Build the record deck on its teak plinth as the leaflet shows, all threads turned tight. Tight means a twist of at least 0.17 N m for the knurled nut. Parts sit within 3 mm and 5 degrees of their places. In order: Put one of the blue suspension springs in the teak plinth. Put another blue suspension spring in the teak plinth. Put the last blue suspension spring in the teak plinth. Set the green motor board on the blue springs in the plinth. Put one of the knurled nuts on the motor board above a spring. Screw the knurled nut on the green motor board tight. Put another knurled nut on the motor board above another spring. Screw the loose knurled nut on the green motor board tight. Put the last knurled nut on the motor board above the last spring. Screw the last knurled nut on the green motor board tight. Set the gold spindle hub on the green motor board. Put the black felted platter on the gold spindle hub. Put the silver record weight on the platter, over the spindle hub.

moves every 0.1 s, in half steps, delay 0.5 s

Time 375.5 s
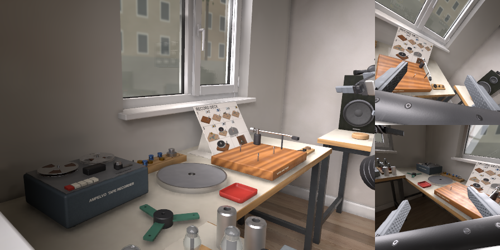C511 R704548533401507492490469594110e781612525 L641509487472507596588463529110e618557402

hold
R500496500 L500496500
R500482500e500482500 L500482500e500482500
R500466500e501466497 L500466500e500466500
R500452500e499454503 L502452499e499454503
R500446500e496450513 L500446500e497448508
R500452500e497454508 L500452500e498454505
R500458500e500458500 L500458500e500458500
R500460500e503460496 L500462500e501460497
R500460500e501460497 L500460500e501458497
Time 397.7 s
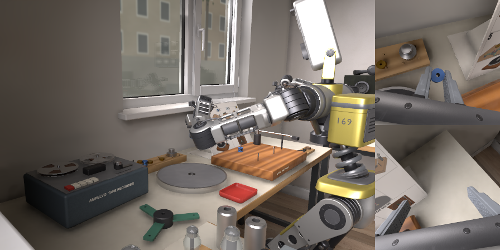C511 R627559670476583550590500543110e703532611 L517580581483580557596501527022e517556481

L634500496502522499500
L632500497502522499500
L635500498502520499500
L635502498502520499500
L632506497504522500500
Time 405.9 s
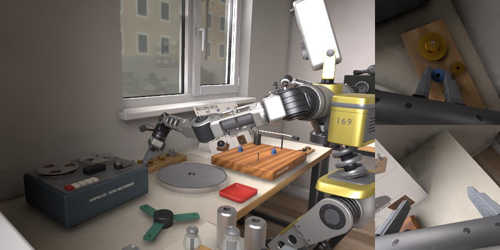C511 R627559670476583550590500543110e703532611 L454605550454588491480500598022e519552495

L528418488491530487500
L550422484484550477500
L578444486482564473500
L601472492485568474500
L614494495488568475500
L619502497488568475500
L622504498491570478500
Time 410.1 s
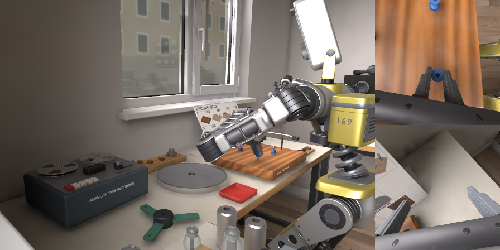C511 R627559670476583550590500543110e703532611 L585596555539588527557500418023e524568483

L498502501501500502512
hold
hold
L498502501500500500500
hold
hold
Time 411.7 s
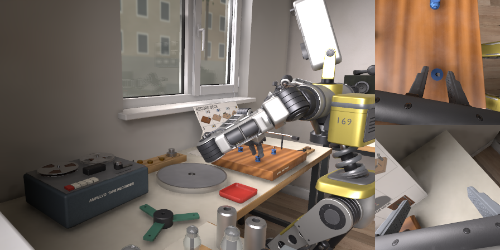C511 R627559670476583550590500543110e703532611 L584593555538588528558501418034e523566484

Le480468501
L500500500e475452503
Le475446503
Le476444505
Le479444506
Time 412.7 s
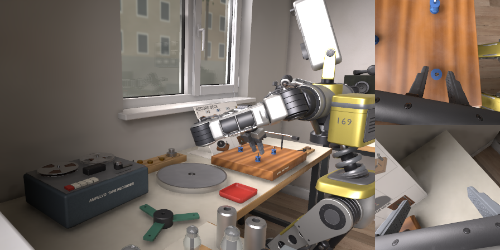C511 R627559670476583550590500543110e703532611 L584592555538588528558501418034e516551486

L470500484494486501540
L435500468487472502540
L404498454481460503540e485468416
L387498447479454503510
L377498440479448503500
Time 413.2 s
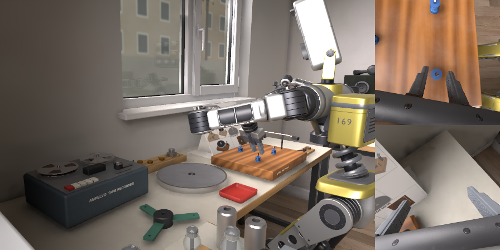C511 R627559670476583550590500543110e702532611 L584591555538588528558501418034e515544487

L376498439480446505500
L376498439480446505500
L377498436483444506500
L382498429486442507500
L387500420487442509500
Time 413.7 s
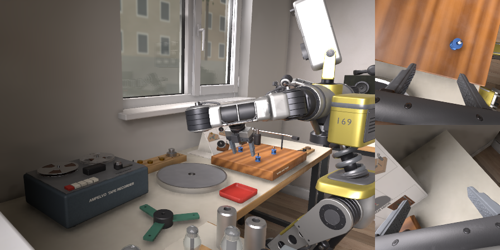C511 R627559670476583550590500543110e703532611 L559591543526593525583491445080e512538465

L394502412488440508500
L401502404491440509500
L411502397494438510500
L419504391496438511500
L429506383498440510500e564474426
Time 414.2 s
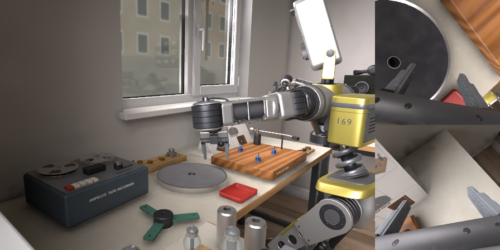C511 R627559670476583550590500543110e703532611 L527590525509597521600492496080e518531441

L438506379501442511500e571478431
L447506375502442513500
L454506371504442512500
L459506371505444511500
L460506370508446512500e578482459
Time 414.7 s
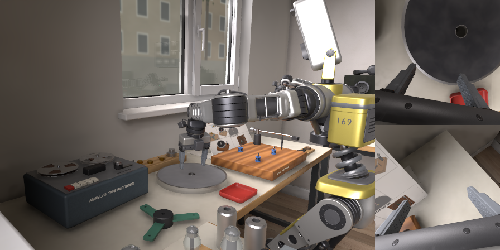C511 R627559670476583550590500543110e703532611 L504591496491598516586500551080e533524421

L461506372509446513500e571492467
L463508380511448513500e561498474
L473516409509462509500e538502486
L482524442505476506500
L491518473502488504500
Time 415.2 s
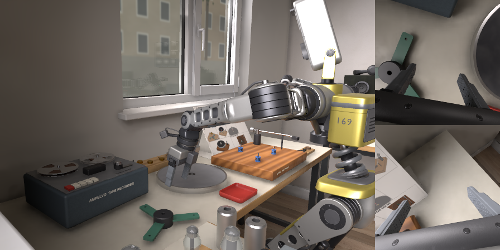C511 R627559670476583550590500543110e703532611 L492593462473596511549504587080e554518406

hold
hold
hold
L500500500
L500504500
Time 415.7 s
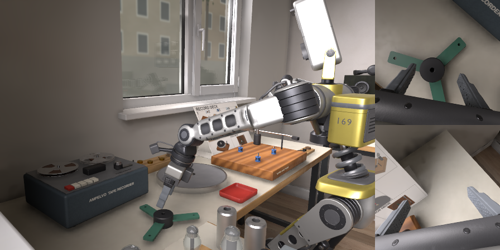C511 R627559670476583550590500543110e703532611 L485597441463593507519500598080e563518403

L498524496
L497544495
L497552495
L499546498
L500528500
hold
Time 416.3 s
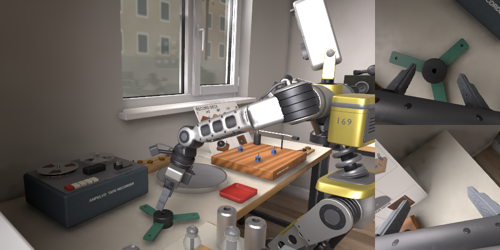C511 R627559670476583550590500543110e703532611 L485599441463593507519500598080e562519403

hold
L500500500500500500468
L500500500
hold
hold
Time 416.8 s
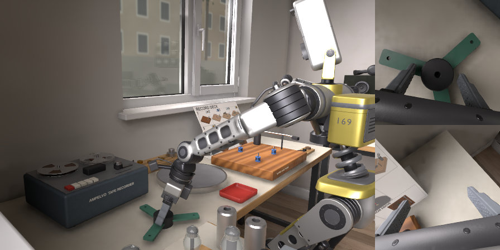C511 R627559670476583550590500543110e702532611 L485608440463593507519500598080e558520404

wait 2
L503472505e513498496
L506444517e524494490
L520438555501502502500
L535446590
L545456609500504500500
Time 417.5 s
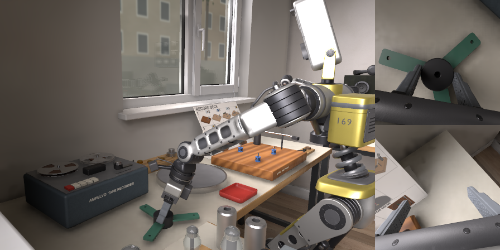C511 R627559670476583550590500543110e703532611 L485608440463593507519500598059e558520404

L545458614500504500500e465510515
L545462614500504500500e455520518
L547460613502504499500
L547458613
L547460613500504500500
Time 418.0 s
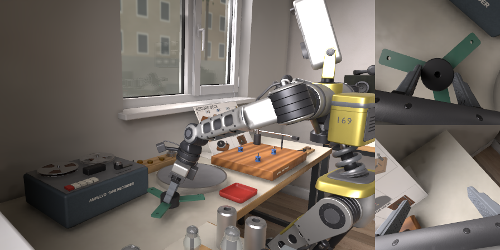C511 R627559670476583550590500543110e703532611 L492595457463593508521500598059e559518404

L544462612501504502500
L544462612501504502500
L549464612502504499500
L553466612502504499500
Re500502500 L562472608500504500500e423512629
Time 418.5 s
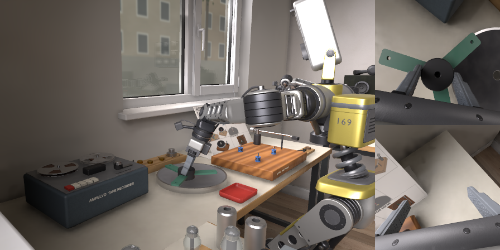C511 R627559670476583551590500543110e702532611 L504585487464593508524500597059e542523413

L569480604500504500500e437506643
L578490600500504500500e451506645
L586498593500504500500e468512647
L593504588503504501500e485510650
Re500500500 L599510583502504499500e499498648
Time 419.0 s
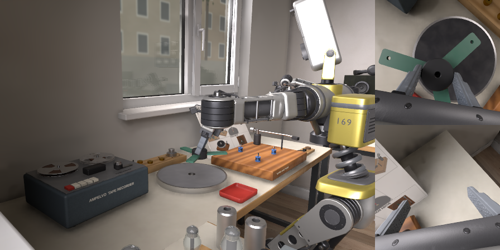C511 R627559670476583550590500543110e702533611 L518577516464593510527500596059e518529441

L599514578500504500500e517474648
L600510580500504500500e532452642
L601514577500504500500e548464637
L599514578502504499500e559484625
L599512578502504499500
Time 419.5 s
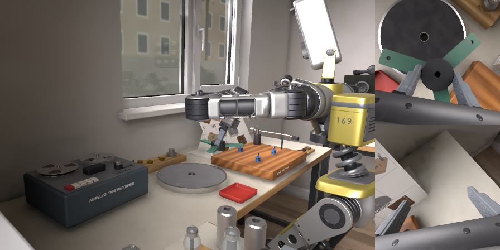C511 R627560670476583550590500543110e702533611 L541577540464593511530500595059e512530481

L601514577500504500500e576496605
L601512577500504500500e588486597
L592512573502504499500e586496580
L570516557502504499500e564508553
L546520535e545512533
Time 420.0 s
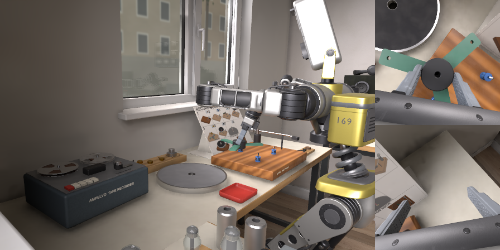C511 R627559670476583550590500543110e703532611 L569582563465593512533500594059e525524517

L521512516
L507502505
hold
hold
L500498500500488500500
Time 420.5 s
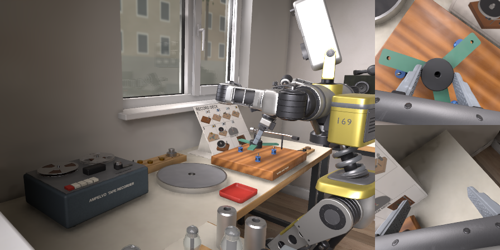C511 R627559670476583550590500543110e702532611 L588587578465593513535500594059e545524535

L500500500500476500500
L502500499500472500500
L502500499500474500500
L502500499501478502500
L501502497501484502500
L502504499
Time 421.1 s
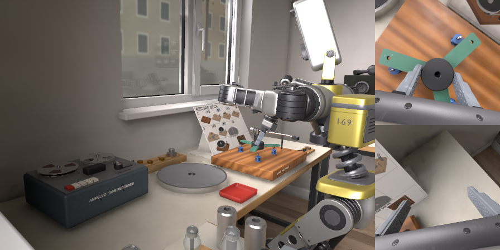C511 R627559670476583550590500543110e702532611 L588587578464593511530500596059e546525536

L500506500
L500508500
L500510500
L500512500
L500514500
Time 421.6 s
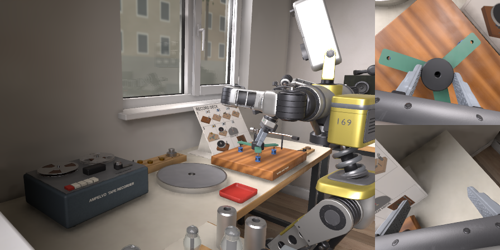C511 R627559670476583550590500543110e702532611 L588588578462593504510500599059e549527538

L500512500
L500508500
L502504499
hold
hold
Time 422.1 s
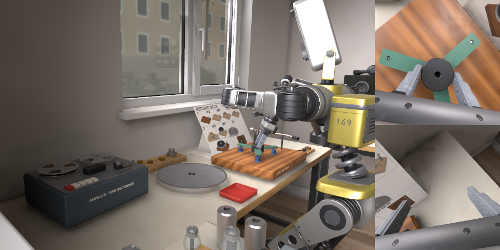C511 R627559670476583550590500543110e702532611 L588591578462593504510500599059e549529538

L500498500
L500500500500500500521
hold
hold
hold
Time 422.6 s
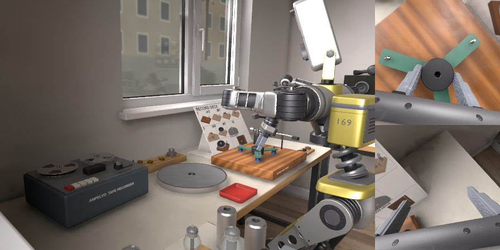C511 R627559670476583550590500543110e702532611 L589593578462593504510500599059e549530538

L499496498500500500460
L496472500500500500460
L486448498500500500460
L449444492500506500490
L408452485501510502490
L381458485502510504490
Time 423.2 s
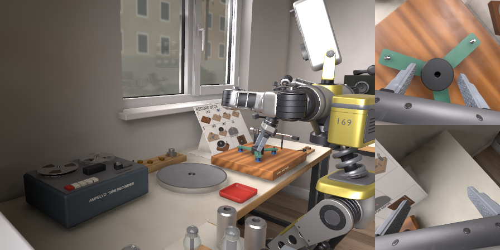C511 R627559670476583550590500543110e702532611 L589593578462593504510500599079e549530538

L376462492504512504484
L403476488502512504500
L451488491
L487498497
hold
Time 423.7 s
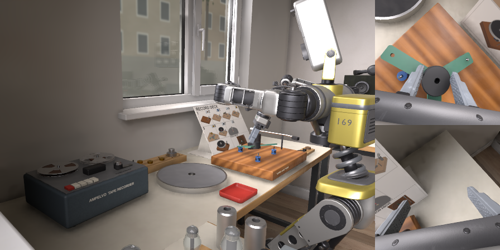C511 R627559670476583551590500543110e702532611 L572581575463592507516500599049e536522528

L500500500
L500500500
hold
hold
L523508497502510499540
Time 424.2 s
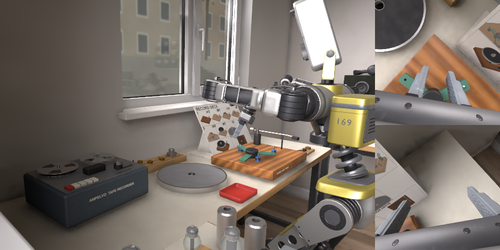C511 R627559670476583550590500543110e702532611 L559578574462592509521499598035e528520520

L549514496504522500540
L572522493505530502528
L581524493506534504500
L573522495506530504500
L555516495504522504500
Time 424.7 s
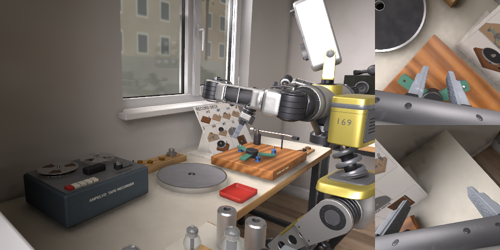C511 R627559670476583550590500543110e702532611 L561578574462592511524498597052e528520520

L530508497503512501500
L511502499500504500500
L500500500
L500500500500500500500
L498504501
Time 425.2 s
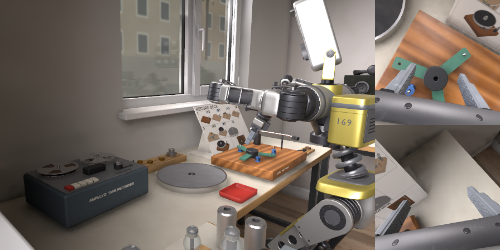C511 R627559670476583550590500543110e702532611 L579584572464590525548495587080e535522527

L498524501
L498546501
L500552500500502500500
L500546500
L500528500
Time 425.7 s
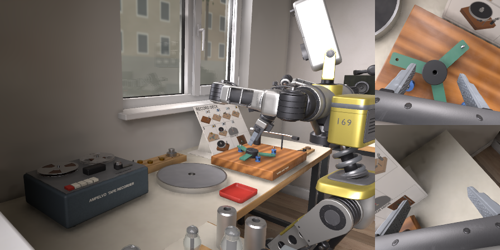C511 R627559670476583550590500543110e702532611 L581584572464590526550495586080e536523528

hold
hold
L500500500500500500468
hold
hold
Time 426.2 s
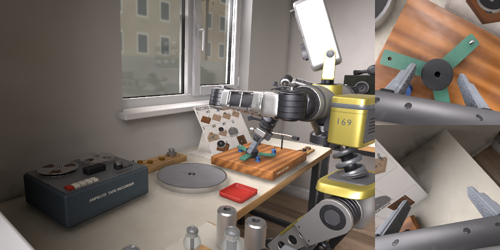C511 R627559670476583550590500543110e702532611 L580595572464590526551495586080e536529529

hold
hold
hold
L500494500495500498500
L498488501489500496500
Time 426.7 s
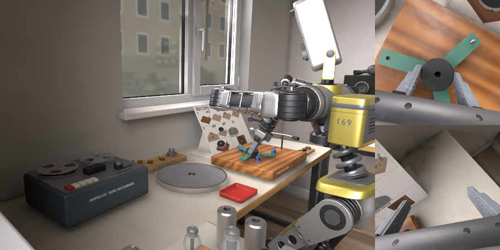C511 R627559670476583550590500543110e702532611 L580595572464590527551495586059e536529529

L498480501488500495500
L500476500491500495500
L500474500
L500470500
L502472499
L503476501500498500500
L510486506500494500500
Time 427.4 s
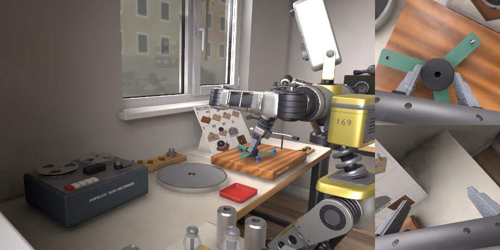C511 R627559670476583550590500543110e702532611 L580592572468593519551500586059e535528528

L518492513501490502500
L528498520500486500500
L532498524500482500500
L529498522502482499500
L521498516502488499500
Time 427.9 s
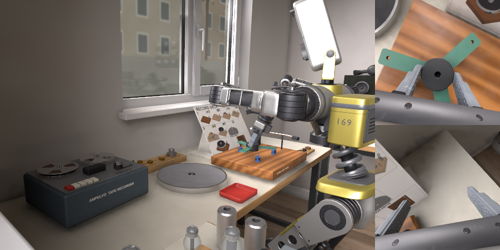C511 R627559670476583550590500543110e702532611 L581587573467593518549500587059e536525529

L510498506500494500500
hold
L500498500
hold
L500498500501498502500
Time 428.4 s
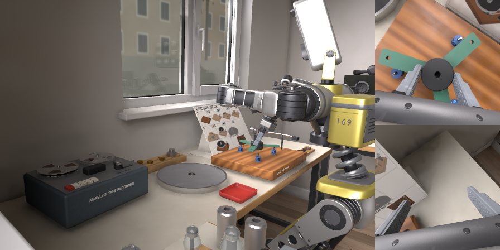C511 R627559670476583550590500543110e702532611 L588587578465593514537500593059e544526535

L502498499500488500500e506492504
L503500501500476500500
L503500501500472500500
L502502499500472500500
L500502500500478500500
L502502499500486500500
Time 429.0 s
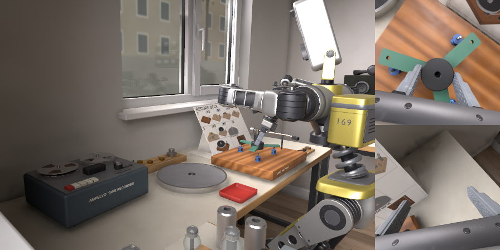C511 R627559670476583550590500543110e702533611 L588587578465593512532500595059e546526536

L502502499500492500500
L502506499
L500508500
L500508500
L500510500
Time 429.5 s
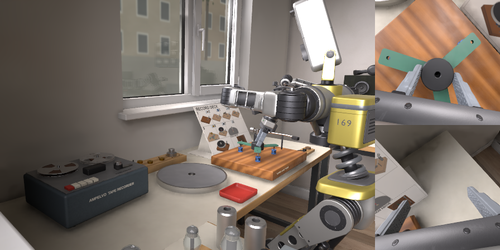C511 R627559670476583550590500543110e702533611 L588588578463593504511500599059e548527538

L500514500
L501514502
L500510500
L500504500
hold
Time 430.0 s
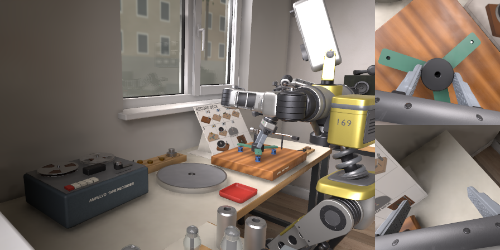C511 R627559670476583550590500543110e702533611 L588591578463593503510500600059e549529538

hold
L500502500500500500521
hold
hold
hold
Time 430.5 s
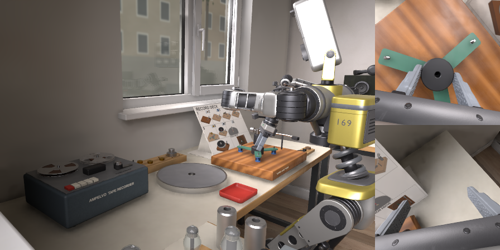C511 R627559670476583550590500543110e702533611 L588593578463593504510500600059e549530538

L499486498
L495458498
L469444495501504502500
L428450491501508502500
L396460484501512502500
L384464482501512502500
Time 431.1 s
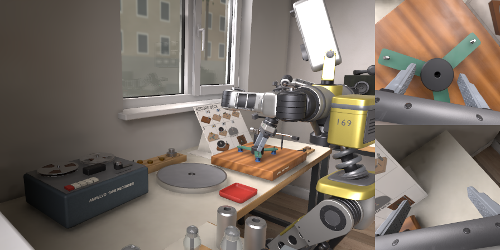C511 R627559670476583550590500543110e702533611 L588593578463593504510500600080e549530538

L382468482501514502460
L382472482502514504460
L380478483502512504466
L379484482500512504500
L379488482500512504500
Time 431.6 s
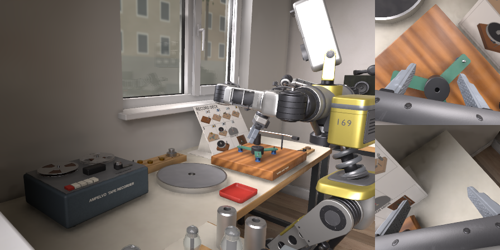C511 R627559670476583550590500543110e702533611 L572581576463592507516499599080e534522526

L379494482502514504500
L378498482502514504500
L377502481502512504500e478502428
L379504482500512504500e483502435
L380510483500514504500e489508445
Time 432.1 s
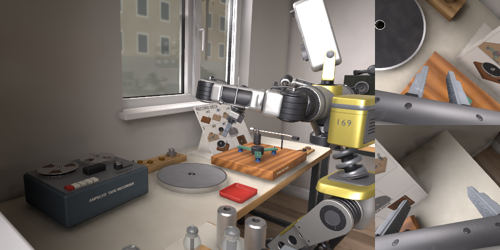C511 R627559670476583550590500543110e702533611 L540575571461591513528499596035e518519503

L380520483502514504500e491516451
L382526482503514505500e494516461
L384532482503514505500
L385538483501512506500
L387544484501512506500
